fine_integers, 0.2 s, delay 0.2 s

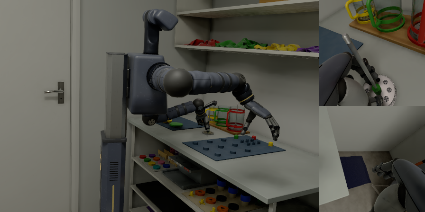R 399 -440 241, 0 0 -100, 87 -50 0, 96, tips 15 -12 123, 21 106 124, 4 106 125, -13 107 122, -28 104 102. L 539 426 33, 34 -9 -94, -26 -96 -1, 30, tips 15 -24 125, 24 -69 125, 6 -69 125, -10 -40 66, -22 -39 60. Base. Camera -263 -1557 565, 23 96 -19, 97 -22 5
39914,-43978,24063,-27171,-15741,63,9600,1495,-1204,12306,2111,10565,12424,395,10633,12532,-1254,10668,12163,-2815,10436,10223,53879,42578,3253,30226,-4050,5534,3008,1480,-2395,12457,2410,-6932,12498,617,-6876,12487,-978,-4029,6578,-2153,-3884,5956,0,0,0

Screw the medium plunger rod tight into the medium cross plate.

39922,-44023,24037,-27168,-15738,62,9600,1492,-1200,12307,2112,10562,12425,393,10631,12533,-1256,10666,12164,-2816,10434,10224,53951,42407,3141,30219,-4066,5504,2994,1488,-2549,12457,2407,-6981,12493,617,-6833,12540,-980,-4029,6579,-2108,-3889,5898,4,7,-2
